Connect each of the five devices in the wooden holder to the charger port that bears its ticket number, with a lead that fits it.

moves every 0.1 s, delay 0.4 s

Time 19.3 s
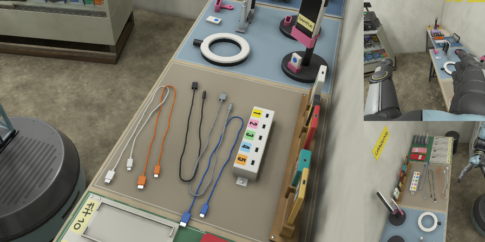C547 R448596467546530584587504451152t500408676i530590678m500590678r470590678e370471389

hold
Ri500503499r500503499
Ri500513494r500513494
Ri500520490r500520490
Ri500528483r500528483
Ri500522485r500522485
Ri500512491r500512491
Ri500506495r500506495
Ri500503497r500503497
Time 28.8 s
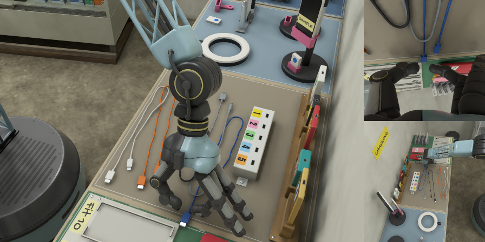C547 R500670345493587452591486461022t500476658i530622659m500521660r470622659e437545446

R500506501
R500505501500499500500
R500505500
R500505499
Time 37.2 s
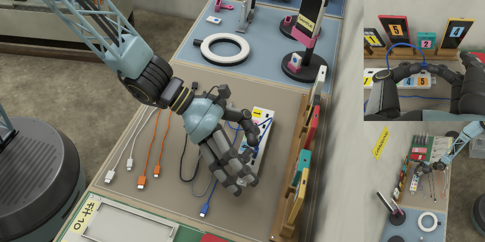C547 R537657373582547467462501407009t500482659i530594676m500514660r470594677e410532401

R500505500
R501505501
R501504500
R501502500
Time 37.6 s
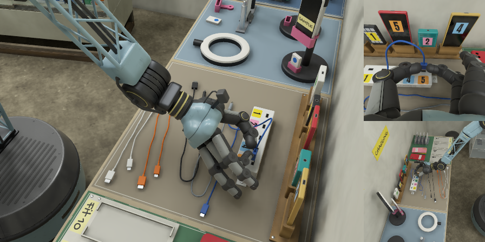C547 R536660374583546469464502407009t500482659i530594676m500514660r470594677e409534398

R501502501
R500502501
R500502500
R499503500
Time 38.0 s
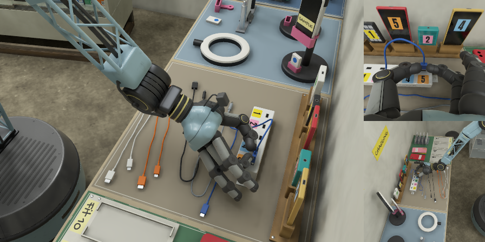C547 R537661374583546470464503407009t500482659i530594676m500514660r470594677e410536398

Ri500501500
R500503500t500510493m500486492r500501500
R500503500t500512493m500484491
Rt500513492m500481489
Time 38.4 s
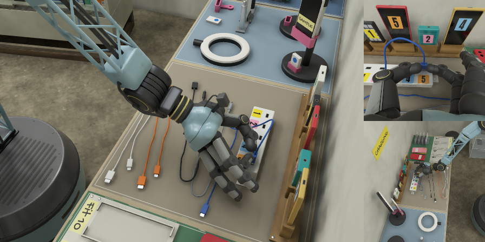C547 R537662374583546470464502407009t500482659i530594676m500514660r470594677e410537398

Rt500514491m500479487
Rt500516490m500477485
Rt500517489m500476484
R500503500t500521485m500469477
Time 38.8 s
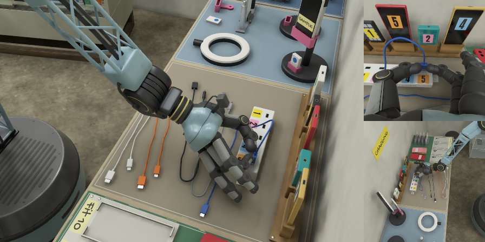C547 R537662374583546469464502407009t500482658i530595676m500514660r470595676e410537398

R500504500t500522484m500468476
R500505500t500523484m500467476
R499506500
R499507500
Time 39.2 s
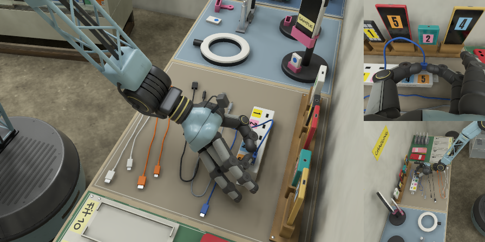C547 R537662374583546469464503407009t500482658i530595676m500514660r470595676e410537398

R500507500
R500508500
R500509500
hold
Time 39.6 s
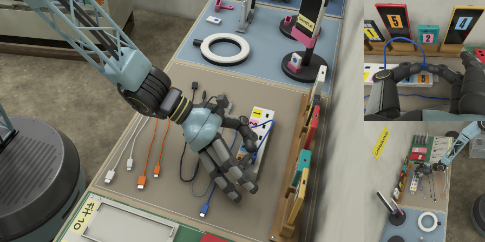C547 R537663374583546469464503407009t500482659i530595676m500514660r470595676e410538398

R500509500
hold
hold
R500503500t500516490m500476485
R500497500500500500500t500504498m500494497
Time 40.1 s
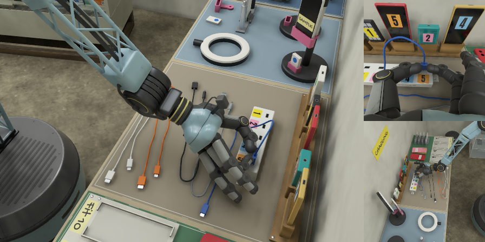C547 R537663374584546469464503407009t500482659i530595676m500514660r470595676e411538397

R500496500t500499500m500500499e501497503
Rm500501500e502497504
Rt500498500
Rt500498500m500502500
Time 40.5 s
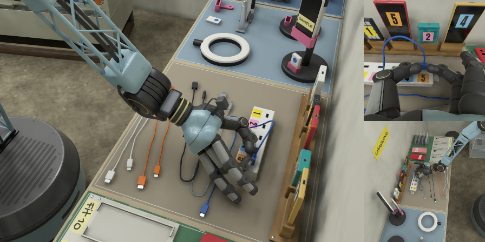C547 R537664374583546470464503407009t500482659i530595676m500514661r470595676e410538397

R501499499500501500500t500496500i500502499m500505500r500502499
R501497499499501500500t500494500i500515492m500507500r500515491
R503494499499501501500i500517491m500506500r500517491
R503493498499501501500t500497499i500519488r500516490
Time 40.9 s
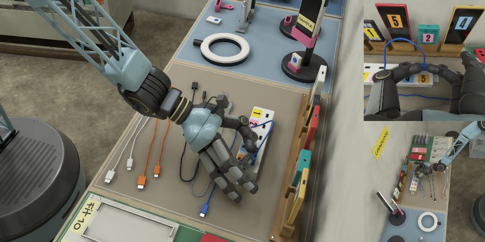C547 R537663374583546470464503407011t500481659i530595676m500515661r470595676e411537398

R503493499499501501500i500516489r500515489
R502496500i500513490r500511491
R501498500r500513489
Rr500509492
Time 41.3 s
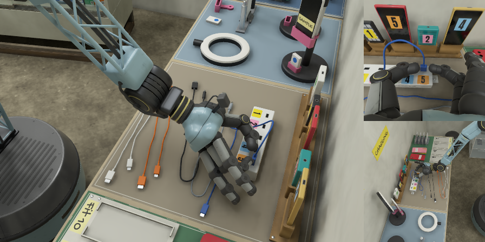C547 R538661373583546468463502407023t500476659i530609669m500522661r470610669e412536400

Ri500502498
Rr500503497
Rt500502500m500498499r500503497
R500501500t500505500m500494499r500503497
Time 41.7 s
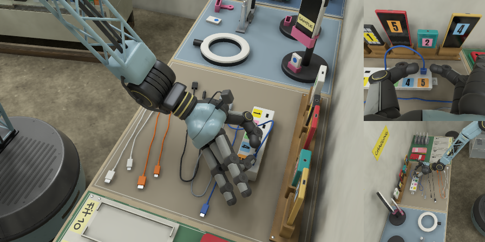C547 R539660373582547467463501407024t500475658i530624658m500522661r470622659e412535402

R500502500
R500503500t500504500m500495500
R500503500t500503500m500495500
Rt500503500m500495500
Rt500503500m500495500
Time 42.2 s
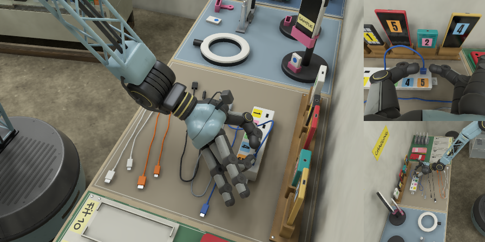C547 R539660373582547467463501407015t500479658i530625657m500517660r470621660e412535402

Rt500504500m500495500
R499499500t500504500m500495500
R499500500t500504500m500495500
R500502500t500505500
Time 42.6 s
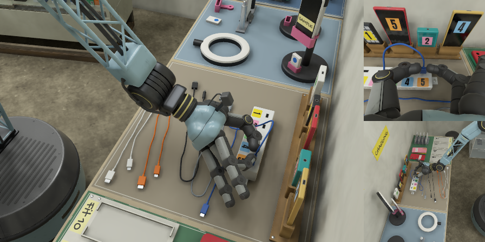C547 R539661373582547467463501407007t500482658i530625657m500512660r470621660e412536401

R500504500t500505500
R500504500t500500499m500499500
R500506500500500501500t500503497i500497503m500493495r500502498
R500507500t500507495i500493506m500486491r500498501
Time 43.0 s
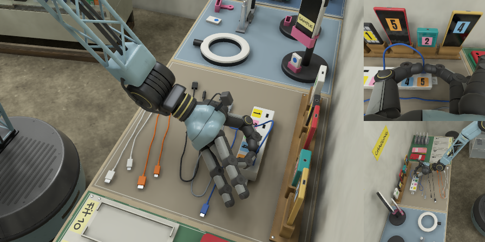C547 R538661373582546467463501407000t500486658i530625657m500508660r470621660e412536401

R499508500t500510494i500493506m500482489r500495504
R499509500i500492506m500483489r500493505
R500511500i500492506r500495504
R500512500i500492506r500497502
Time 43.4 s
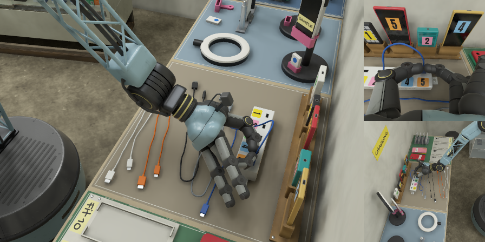C547 R539661373582547467463500407000t500486657i530621661m500508660r470617663e413536401

R500513500i500492505
R500514500i500492505r500499500
Ri500492505r500501499
R501502499500500500500i500492505
